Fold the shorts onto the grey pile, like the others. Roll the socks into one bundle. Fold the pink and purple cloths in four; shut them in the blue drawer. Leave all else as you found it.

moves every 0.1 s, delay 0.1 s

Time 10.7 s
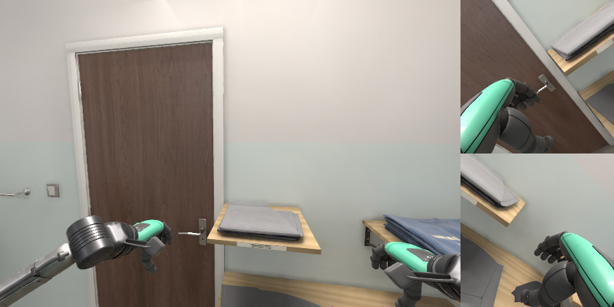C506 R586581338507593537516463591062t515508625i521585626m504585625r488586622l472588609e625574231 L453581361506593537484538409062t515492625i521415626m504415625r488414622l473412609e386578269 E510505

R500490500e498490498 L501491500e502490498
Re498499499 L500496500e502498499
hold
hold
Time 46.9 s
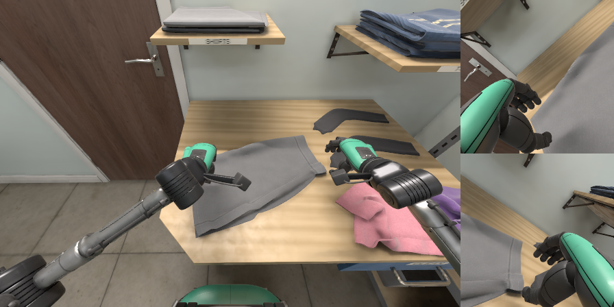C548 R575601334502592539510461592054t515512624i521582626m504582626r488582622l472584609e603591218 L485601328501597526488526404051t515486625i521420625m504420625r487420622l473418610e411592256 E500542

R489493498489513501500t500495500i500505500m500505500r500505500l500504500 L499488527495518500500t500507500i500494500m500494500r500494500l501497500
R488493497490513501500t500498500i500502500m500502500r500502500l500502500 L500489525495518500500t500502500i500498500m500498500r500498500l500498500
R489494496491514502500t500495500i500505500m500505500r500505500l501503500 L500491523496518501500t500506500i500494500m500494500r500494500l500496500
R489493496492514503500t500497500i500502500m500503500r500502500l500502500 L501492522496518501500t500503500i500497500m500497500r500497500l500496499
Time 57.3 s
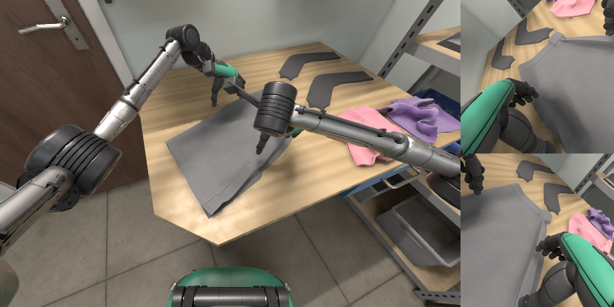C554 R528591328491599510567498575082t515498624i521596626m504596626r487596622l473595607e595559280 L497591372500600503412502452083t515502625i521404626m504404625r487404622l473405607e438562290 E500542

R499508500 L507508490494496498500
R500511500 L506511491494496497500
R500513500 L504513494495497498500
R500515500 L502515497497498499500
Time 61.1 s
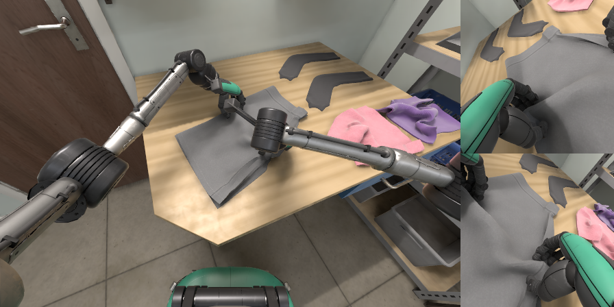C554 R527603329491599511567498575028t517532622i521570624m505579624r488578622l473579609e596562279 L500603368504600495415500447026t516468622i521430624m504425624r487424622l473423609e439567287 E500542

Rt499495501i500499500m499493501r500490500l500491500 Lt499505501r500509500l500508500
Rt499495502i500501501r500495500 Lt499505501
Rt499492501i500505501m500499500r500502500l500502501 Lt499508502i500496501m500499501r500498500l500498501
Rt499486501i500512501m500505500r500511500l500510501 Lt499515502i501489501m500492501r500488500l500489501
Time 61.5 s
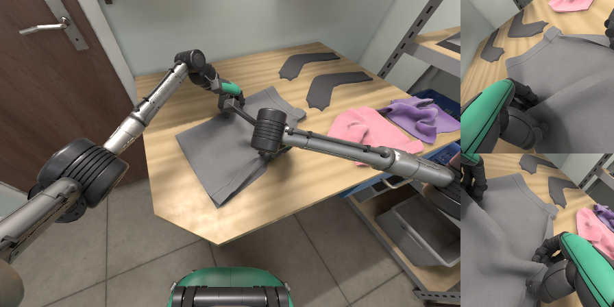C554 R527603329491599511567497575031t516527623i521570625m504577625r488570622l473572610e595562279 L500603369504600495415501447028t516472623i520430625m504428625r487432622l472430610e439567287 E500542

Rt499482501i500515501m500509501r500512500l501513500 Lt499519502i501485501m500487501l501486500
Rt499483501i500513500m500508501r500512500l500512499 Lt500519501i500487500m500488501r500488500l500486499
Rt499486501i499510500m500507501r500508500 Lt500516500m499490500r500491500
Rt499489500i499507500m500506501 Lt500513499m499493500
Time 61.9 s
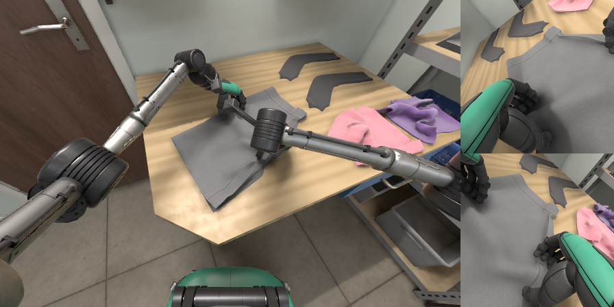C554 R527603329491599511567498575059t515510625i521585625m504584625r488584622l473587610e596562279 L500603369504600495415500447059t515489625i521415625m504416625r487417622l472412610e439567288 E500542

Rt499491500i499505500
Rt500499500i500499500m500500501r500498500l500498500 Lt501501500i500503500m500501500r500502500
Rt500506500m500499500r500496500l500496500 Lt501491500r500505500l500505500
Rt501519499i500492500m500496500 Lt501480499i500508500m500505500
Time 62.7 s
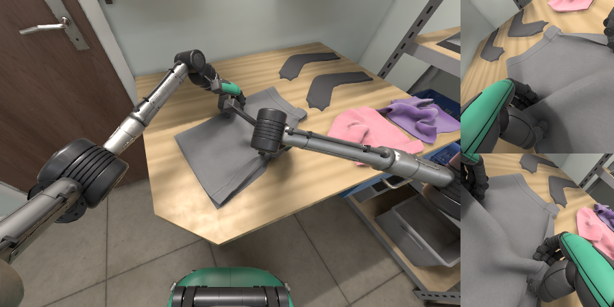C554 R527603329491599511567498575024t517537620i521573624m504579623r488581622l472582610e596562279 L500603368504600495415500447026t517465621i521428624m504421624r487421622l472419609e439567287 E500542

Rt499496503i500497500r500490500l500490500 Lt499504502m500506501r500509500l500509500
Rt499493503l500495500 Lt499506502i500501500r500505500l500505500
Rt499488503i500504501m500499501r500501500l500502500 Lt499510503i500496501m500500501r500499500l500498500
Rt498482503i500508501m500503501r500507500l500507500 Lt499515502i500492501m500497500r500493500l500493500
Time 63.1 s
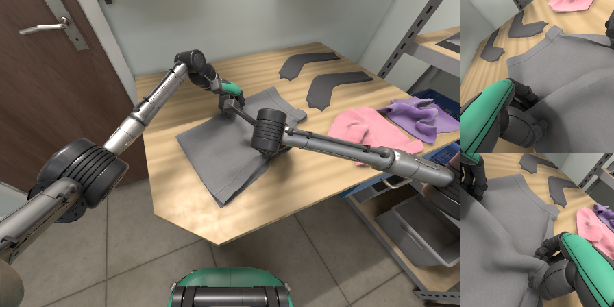C554 R527603329491599511567497575020t517535621i521568624m504573624r488570622l472572610e595562279 L500603368504600495415501447024t516468622i521432624m504427625r487430622l472428609e439568287 E500542

Rt499482502i500509501m500505501r500508500l500508500 Lt499515502i500491501m500496501r500492499l500492500
Rt499485502i500509501 Lt499514501i500493500m500496501
Rt499488501i500507501m500504501 Lt499511501i500495500m500496501r500498500
Rt499490500i500505500 Lt499509500
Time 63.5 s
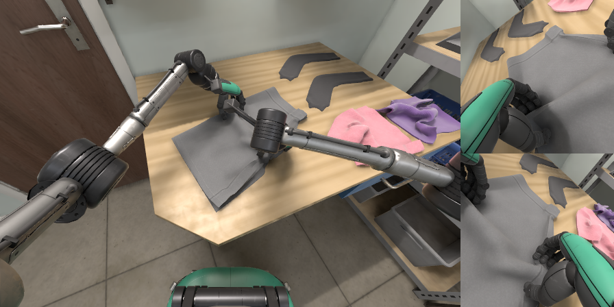C554 R527603329491599511567497575042t516519624i521577625m504577624r488578622l472580610e596562279 L500603369504600495415501447044t515482624i521423625m504424625r487422621l472420609e439567288 E500542

Rt499491500i500504500m499503501 Lt499507500i500499500
Rt499501500i499500500m500502501r500496500l500496500 Lt500499500m500499500r500504500l500504500
Rt500511500i500495500m500499501r500495500l500494500 Lt501489499i500504500m500502500r500505500l500505500
Rt501520497i500490499m500497500 Lt501480497i500509499m500504499
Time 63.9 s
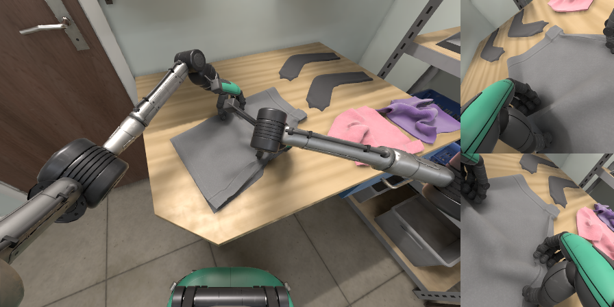C554 R527603329491599511567498575045t515517624i521578625m504577625r488575622l472577610e596562279 L500603369504600495415500447047t515484624i521422625m504423625r487425622l472423609e439567288 E500542

Rt502527494i500486498m500494499 Lt502472494i500513498m500507499
Rt502526492i499485497m500491498r500497500l500498500 Lt502473492i500514497m500509498r500503500l500503500
Rt501514496i499490498m500492499r500495500l500496500 Lt501484495i500510498m500508499r500505500l500505500
Rt500503500i500495499m500493500r500494500l500494500 L499502500t500496500i500505500m500507500r500506500l500506500
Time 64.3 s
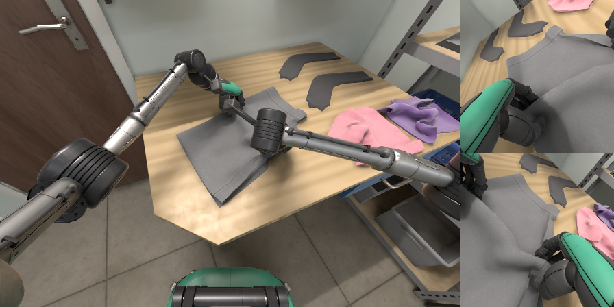C554 R527603329491599511567498575012t517541619i521565624m504573623r488572622l472574610e595562279 L500603368504600495415500447012t517458619i521434623m505429623r487428622l472426609e439567287 E500542

Rt499498502i500498500r500495500 Lt499502502i500503500m500504500r500505500l500505500
Ri500498500r500495499l500496500 Li500503500m500504500r500505500l500505500
Lt500501501m500504500r500504500
Rt500503499i500496499m500495500r500497500l500498500 Lt500499500i500504500m500504500
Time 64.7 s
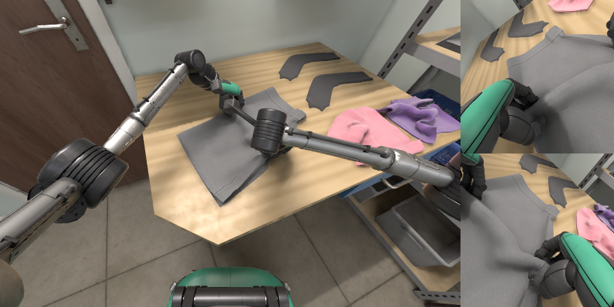C554 R527603329491599511567497575013t517539621i521564624m504570624r487566622l472568610e595562279 L500603368504600495415501447012t516460621i521435624m505432624r487434622l472433610e439567287 E500542

Rt500510496i500493498m500493499l501498500 Lt500492498i500507499m500506499r500502500l501502500
Rt501514495i499491498m500492499 Lt501488496i500509498m500507499r500502500
Rt502518492i499489497m500491498r500498500 Lt501483493i499512496m500509498r500503500l500502500
Rt502518492i499488496m500491498r500498500l500498500 Lt502481492i499514496m500508498l500503500
Rt502518491i499487495m500491498r500497500l500498500 Lt502480491i499515495m500508498r500503499
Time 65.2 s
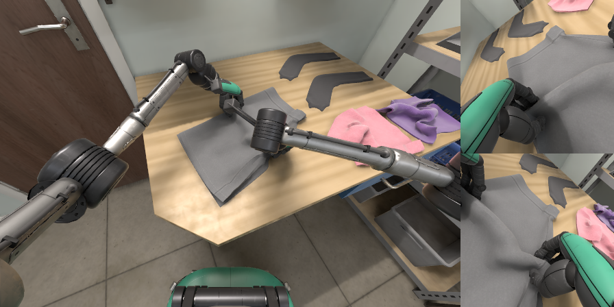C554 R527603329491599511567497575006t517543620i521562624m504566624r487564622l473565610e596562279 L500603369504600495415501447007t517458621i521436625m505436624r487437622l473436610e439567287 E500542

Ri499486495r500497500l500497500 Lt502480490m500508497l500502500
Rt502518491m501492498 Lt502479489i499516494m500509497r500503500l500502500
Rt502519491i499485495r500497499 Li499517494r500503500
Rl500499500 Lm500509497
Rm500492498
Rt502519491i500484495l500499500 Lt502479490l500501500
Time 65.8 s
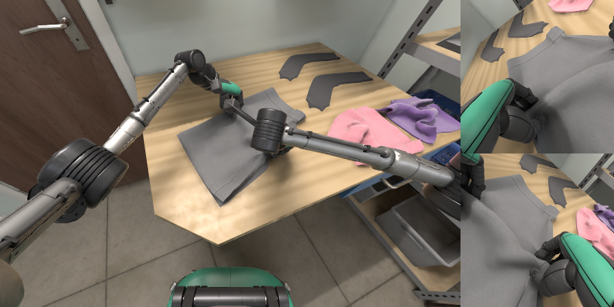C554 R527603329491599511567497575003t517544620i521562625m504563624r487560622l473561610e596562279 L500603368504600495415501447005t517457621i520437625m504438625r487440622l472440610e439567287 E500542

Rr501498500
Rt502520490m501492497r501497500l500499500 Lm501509497
Rt502521490i499484494m501491498l500498500 Lt502478489r500503500
Li500518494m500510497
Rm500491497
Rt502522489i498483494r500497499 Ll500501500
Rl500499500
Rm500491497 Lm501510496
R500503499 L498502501
R500499499i499482493m501490497 L498498500t502477488
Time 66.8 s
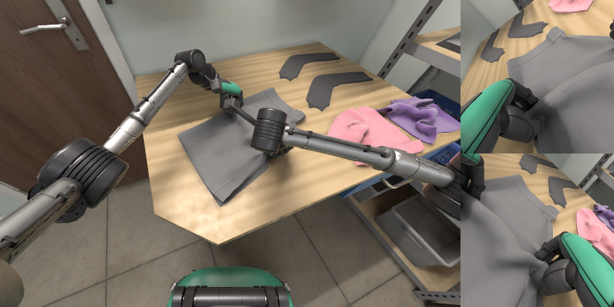C554 R527602329491599511567497575003t517544621i521561625m504562625r487558622l473558610e596562279 L500603369504600495415501447005t516457621i520437625m504438625r487441623l472441609e439567288 E500542

R500492499t502523489 L498491500
R499482499r500498500 L499481500r501502499
R499473498r500498500l500499500 L499473499i500518494
R500470497t502524488i500481493m500490496r500498500 L499469497l500501500
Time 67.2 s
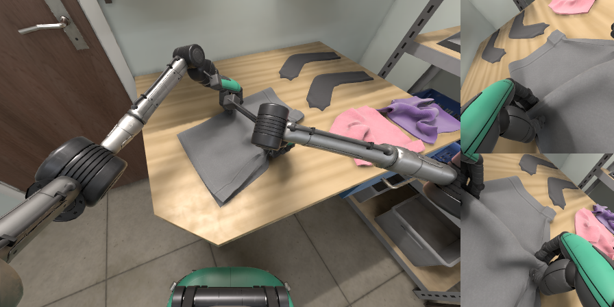C554 R527599328491599511566498575002t517544622i520561625m504561625r487557622l473558610e595561279 L500599368504600494415500447003t516457621i520438625m504439625r487442622l472441609e438566287 E500542

R501469497501499499500e501484507 L499469496501499499500
R501470496501498498500l500499500e502479508 L499469496501498498500t503477488i500518493m500509496r500502500
R501469496502497497500r500498500e503473508 L498471494501497497500
R501470495502497497500t502525487i498480492m501489496e504469508 L497470493502497497500
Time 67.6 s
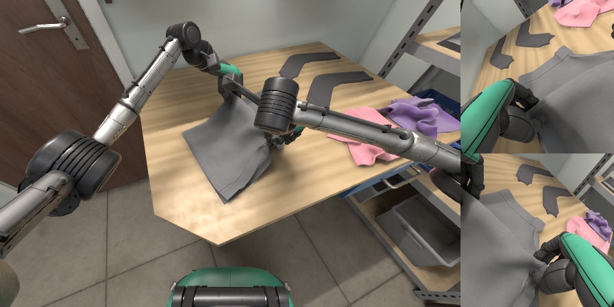C554 R527587327492599512565496576002t518544622i522561626m504561625r487556622l472557610e596555282 L500587367505600496416502445003t516457621i521438625m504440625r488443622l472442609e436564289 E500542

R501470494502497497500e505465507 L496470492502497497500t502476488
R501471494501497497500l500499500e504465505 L496471492502497497500
R501470495502497497500e503466503 L496470492502497497500i499518493
R501470496502497497500e502469502 L496471491502497497500r500502499
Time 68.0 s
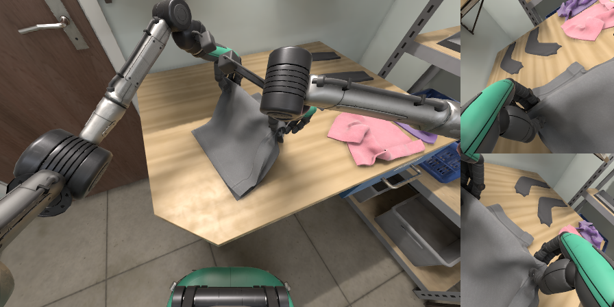C554 R528575325496599514562492578002t518544622i521561626m505560626r487555622l472556610e597542284 L499575364509600499419507442003t517457621i521438625m504440625r487443623l472442609e433563288 E500542

R501471497502497497500e501472501 L495471491502496497500
R500471499503496496500e501473500 L495471492503495496500
R500471499505494495500e501472498 L494471492505495495500
R500471499506494495500e502469496 L494472492505494494500
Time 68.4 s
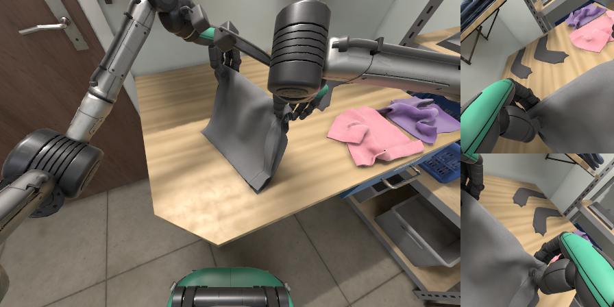C554 R528564324499598518558486581002t518544622i521561626m505560626r487555622l472556610e598531285 L497563361514599503423513438003t517457621i521438625m504440625r487443622l472442609e429562288 E500542

R500471498505494495500e501470495 L494471491505494494500
R500471499505494495500e502470493 L493472492505494495500
R500471499505494494500e503471492 L493472492505494495500
R501471499506494494500e502472490 L492472492505494495500e497500499
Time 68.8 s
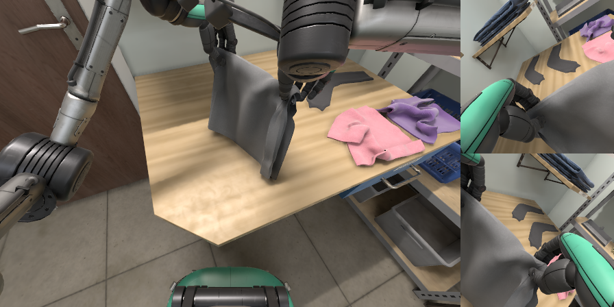C554 R528552324504597525549476584002t518544622i521561626m505560626r487555622l472556610e599518283 L495552358521597512429524433003t517457621i521438625m504440625r487443622l472442609e425563287 E500542

R500472499506494495500e503474489 L492472491505494495500e490498497
R500473499505494495500e503475488 L493473491505494495500
R500477499504495496500e502478488 L493477493505495495500m501510496
R500483499503496497500e501483490 L495484495503497497500
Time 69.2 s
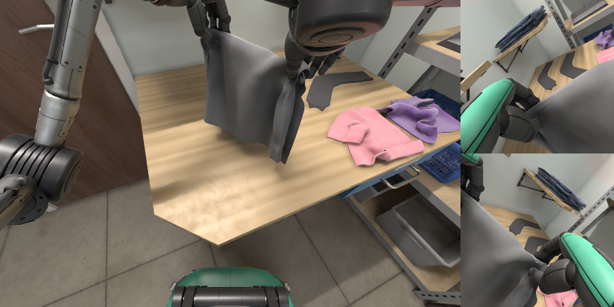C554 R529540325510593534538465585001t518544622i521561626m505560626r487554622l472556610e600505277 L492540355526594522438534429003t517457621i521438625m504440625r487443622l472442609e421562285 E500542

R501491500e502492494 L497492498501498498500
Re501496497 Ll500501500
R501499500501500500500 L500499500
hold
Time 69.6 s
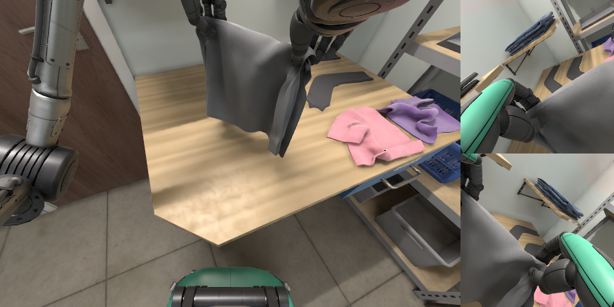C554 R529536325510593536535463586001t518544622i521561626m505560626r487554622l472556610e600503276 L491536354528593525441537429003t517457621i521438625m505440625r487443622l472443609e421562285 E500542

hold
hold
hold
hold
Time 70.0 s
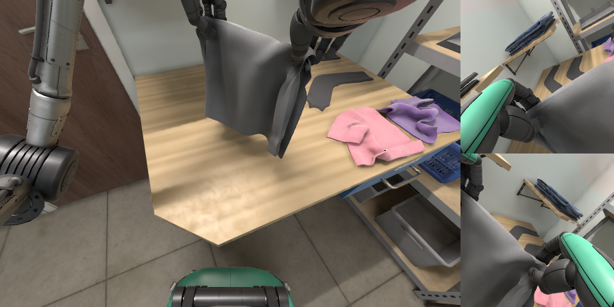C554 R529536325511592537535462585001t518544622i521561626m505560626r487554622l472556610e600503276 L491536354528593525441537429003t517457621i521438625m505440625r487443622l472443609e421562285 E500542

hold
hold
R500496500501499499500 L499496498502499500500
R500493501502498499500 L497493497503498499500
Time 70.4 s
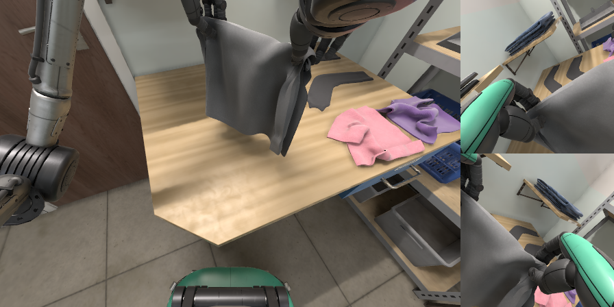C554 R529536325511592537535462585001t518544622i521561626m505560626r487554622l472556610e600503276 L491536354528593525441537429003t517457621i521438625m505440625r487443622l472443609e421562285 E500542

R500486502504496498500 L495486496505495497500
R500481504506494496500 L493480495506493496500
R500476505508492495500 L492476494508492496500
R500474505509492496500 L492475493508492496500
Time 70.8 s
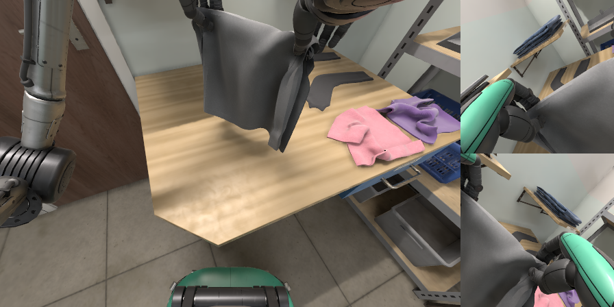C554 R529532326511590542530457585001t518544622i521561626m505560626r487554622l472556610e601502274 L489532353529590532446543428003t517457621i521438625m505440625r487443622l472443609e420562285 E500542

R500473505508492496500e508495489 L493474493508492495500
R499473505508492496500e507494489 L493472493508492495500
R499472506508492495500 L492472493508492496500
R499471505509492495500 L492471493508492496500
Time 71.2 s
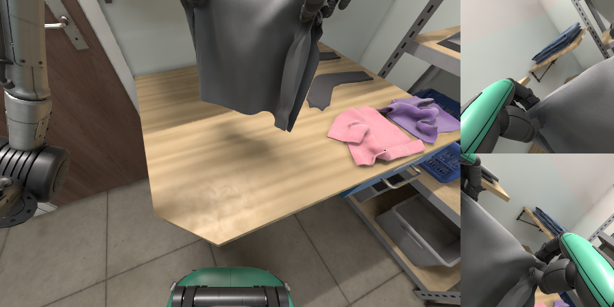C554 R529521329511584553517446582001t518544622i521561626m505560626r487554622l472556610e604500270 L486521351531584545458555428003t517457621i521438625m505440625r487444622l472443609e418561284 E500542

R499471505509492496500 L493471493508492496500
R499470505508491496500 L494470493508492496500
R499469505508492497500 L495469493508492496500
R499468504508492497500e506498491 L494469493508493497500
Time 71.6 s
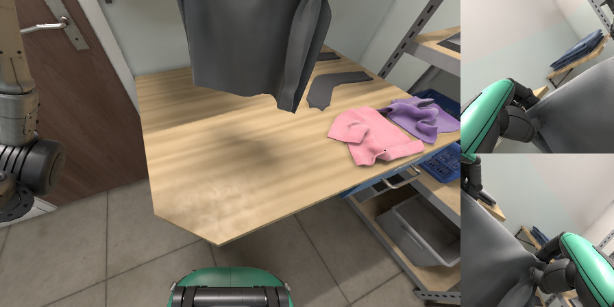C554 R528509332510577564504436577001t519544622i521562626m505560626r487554622l472556610e607500267 L483509349529576558469565430003t517457621i521438625m505440625r487444622l472443609e418558286 E500542

R499467505509493498500e505497491 L494467493508493498500
R498466505509493498500e505498492 L494466492508493498500
R498465505508493499500e504499494 L495465492509493498500
R498464505508493499500e504499495 L495464492509493498500
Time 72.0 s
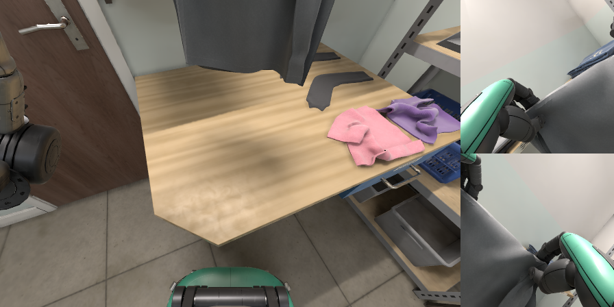C554 R527496334505569573494428569001t519545622i521562626m505560626r487554622l472556610e609499264 L481496347525568569478573435003t517457621i521438625m505440625r487444622l472443609e419552288 E500542

R498463505509493498500e503498495 L495463492508492498500
R498464504509493498500 L495464492508492498500
R499463503509492498500 L496464493508493498500
R499463503508493499500 L497463494508493498500
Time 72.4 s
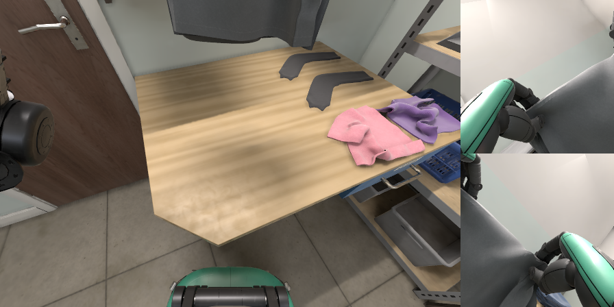C554 R526481337499560580486421559001t519545622i521562626m505560626r487554622l472556610e609498262 L479481344519559578486580442003t516457621i521438625m505440625r487444622l472443609e421544291 E500542

R499464503508494499500r500499500 L498464494508494499500i499519493
R498465502507495500500e497494499 L498464494507496499500
R498464502506496500500e497492498 L498464495506497499500
R499463501506497500500e495491499 L498464495506496499500
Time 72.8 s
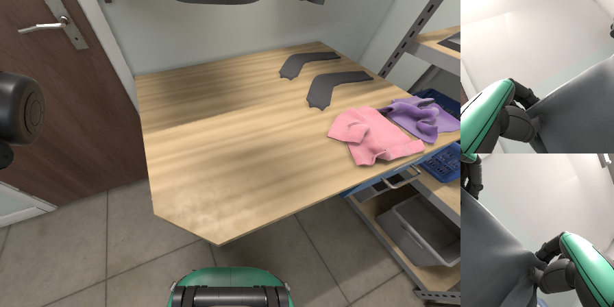C554 R525464339492551586479415549001t519545622i521562626m505560626r487554622l472556610e608496262 L477464342514550586492587451003t516457621i522438626m505440625r487444622l472443609e424532293 E500542

R500464501507497500500e494493501 L498464495507496500500
R500465501507496500500e494494501 L499464495507496500500
R500465501506496500500e494493501 L500465496506497500500
R500467501506497500500e494493501 L500468496506497500500
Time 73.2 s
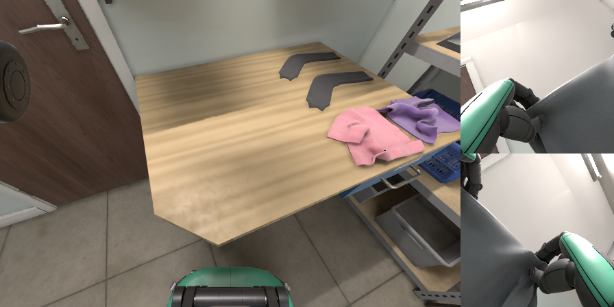C554 R525450340488544589477411540001t519545621i521562626m505560626r487554622l472556610e606493262 L477450341509543590495591458003t517457621i522438626m505440625r487443622l472443609e427522293 E500542

R499474500505498500500 L499474497505498499500
R500484500503499500500 L499484497503498499500
R500491499502499500500 L500492499
hold
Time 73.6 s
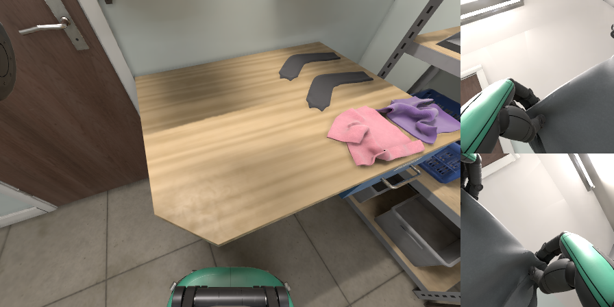C554 R525441340486539591476410535001t519545621i521562626m505560626r487554622l472556610e604491263 L476441340507538592497592462003t517457621i522438626m505440625r487443622l472443609e429518293 E500542

L500499499501500500500
hold
L499499499
hold
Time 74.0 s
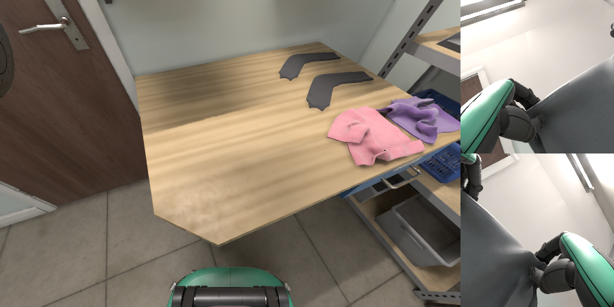C554 R525440340486539591476409534001t519545621i521562626m505560626r487554622l472556610e604491262 L477441340506537593497593463003t517457621i522438626m505440626r487444622l472443609e429518293 E500542

hold
L500499499
hold
hold
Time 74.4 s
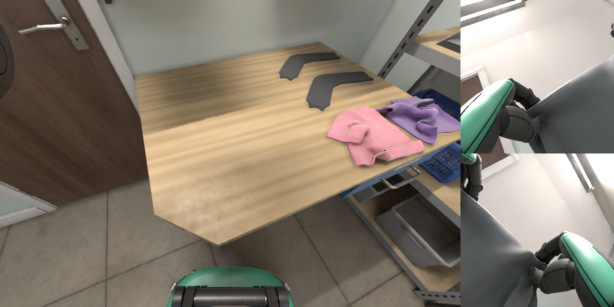C554 R525440340486539591476409534001t519545621i521562626m505560626r487554622l472556610e604491262 L476440340506537593497593463003t517457621i522438626m505440626r487444622l472443609e429518293 E500542

hold
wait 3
E500488
E501462
E502426
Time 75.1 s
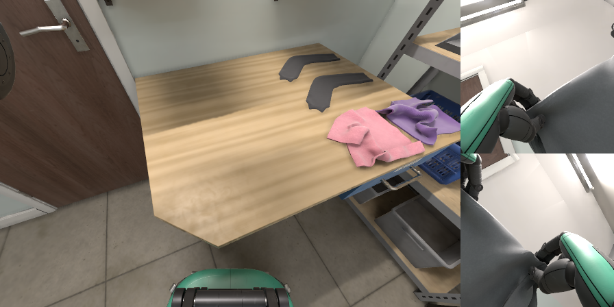C553 R525441340486539591476409534001t519545621i521562626m505560626r487554622l472556610e604492262 L476441340506537593497593463003t517457621i522438626m505440626r487444622l472443609e429518293 E500541

E504393
E505368
E505359
E505364
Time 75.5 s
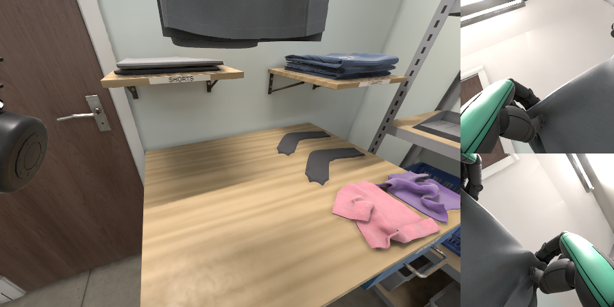C524 R527452336487539591476409535001t519545621i521562626m505560626r487554622l472556610e605503256 L479452336508537592496593463003t517457621i522438626m505440626r487444622l472443609e430529291 E501512

E504386
E503419
hold
hold
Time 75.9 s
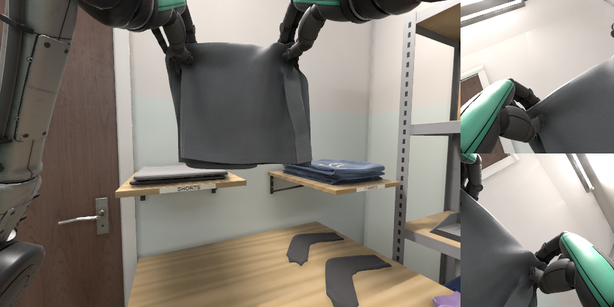C502 R529461336489539592477409535001t519545621i521562626m505560626r487554622l472556610e605512256 L480461338510537592495593463003t517457621i522438626m505440626r487444622l472443609e431538293 E502490

hold
hold
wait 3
B502500503
B507498511
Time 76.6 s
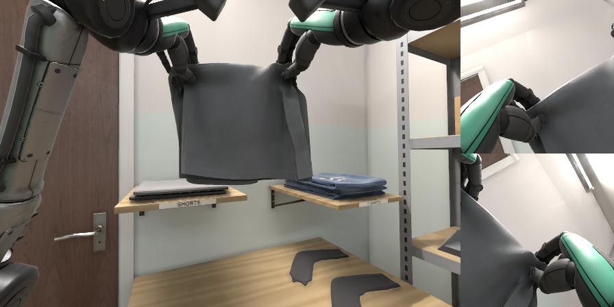C500 R529462336489539592477409535001t519545621i521562626m505560626r487554622l472556610e605513256 L481462338510537592495593463003t517457621i522438626m505440626r487444622l472443609e431539293 E502488

L499499500 B515494523
B522491535
B529489545
B534488553
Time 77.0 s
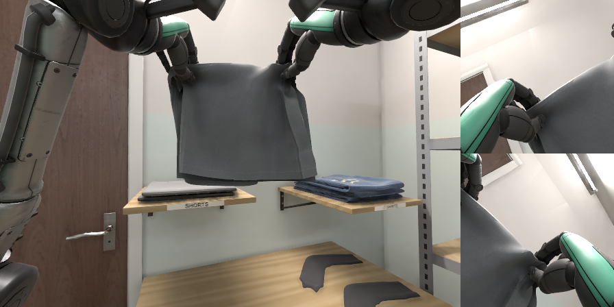C499 R529461336489538592477409535001t519545621i521562626m505560626r487554622l472556610e606513257 L480461338510537592495593463003t517457621i522438626m505440626r487443622l472443609e431539294 E502488

B538487558
B538488559
R498499499 B537488558
B534488553
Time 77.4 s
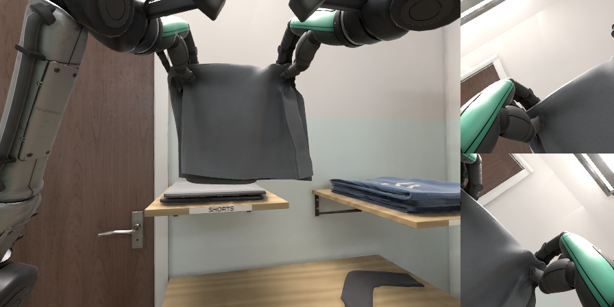C500 R529462336489539592477409535001t520545621i520562626m505560626r487554622l472556610e605513256 L480462338510537592495593463003t516457621i522438626m505440626r487443622l472443609e431539293 E502488

B529489546
Lt503476488 B522492535
B515495523
B507497511
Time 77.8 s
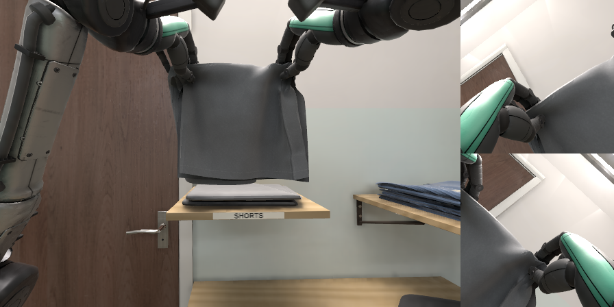C500 R529462336489539592477409536001t520545621i520562626m505560626r487554622l472556610e605513255 L481462338510538592495593463003t516457621i522438626m505440626r487443622l472443609e431539292 E502488

hold
hold
hold
hold
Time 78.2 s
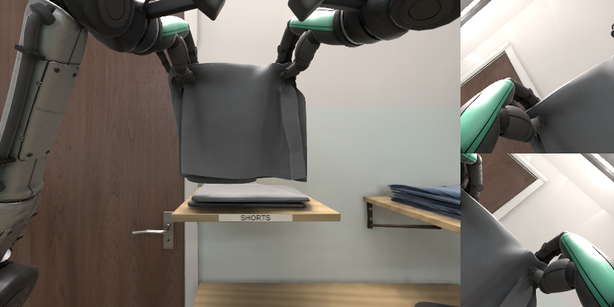C500 R529462336489538592477409535001t520545621i520562626m505560626r487554622l472556610e605513256 L480462338510537592495593463003t516457621i522438626m505439626r487443622l472443609e431539294 E502488

hold
hold
hold
hold
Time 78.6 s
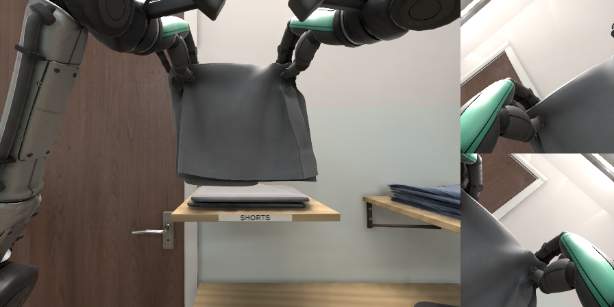C500 R529462336489539592477409535001t520545621i520562626m505560626r487554622l472556610e605513256 L480462338510537592495593463003t516457621i522438626m505439626r487443622l472443609e431539293 E502488

hold
L500500500
hold
hold
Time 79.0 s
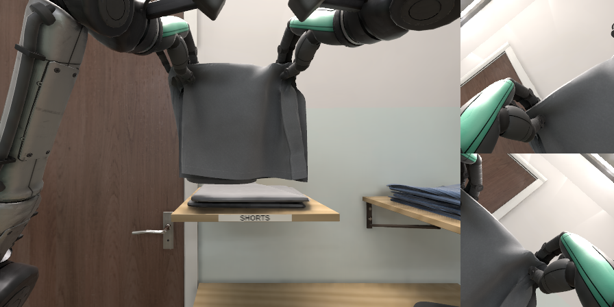C500 R529462336489539592477409535001t520545621i520562626m505560626r487554622l472556610e605513256 L480462338510537592495593463003t516457621i522438626m505439626r487443622l472443609e431539293 E502488

hold
hold
hold
hold
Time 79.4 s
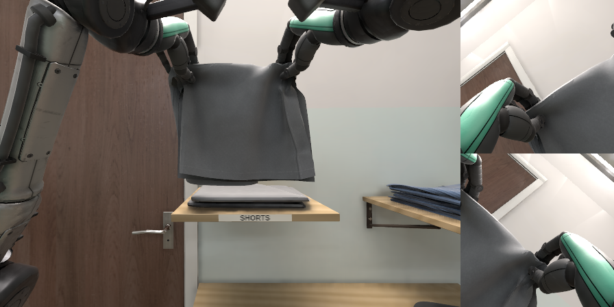C500 R529462336489539592477409535001t520545621i520562626m505560626r487554622l472556610e605513256 L481462338510537592495593463003t516457621i522438626m505439626r487443622l472443609e431539293 E502488

hold
hold
hold
hold
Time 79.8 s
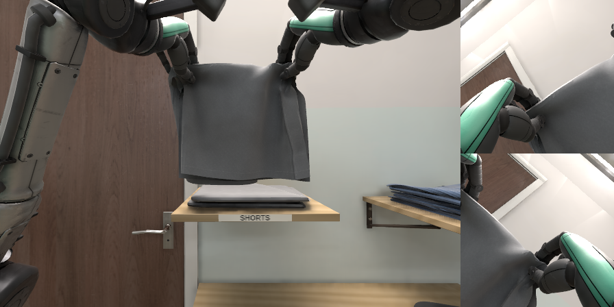C500 R529462336489539592477409535001t520545621i520562626m505560626r487554622l472556610e605513256 L480462338510537592495593463003t516457621i522438626m505439626r487443622l472443609e431539293 E502488

hold
hold
hold
hold
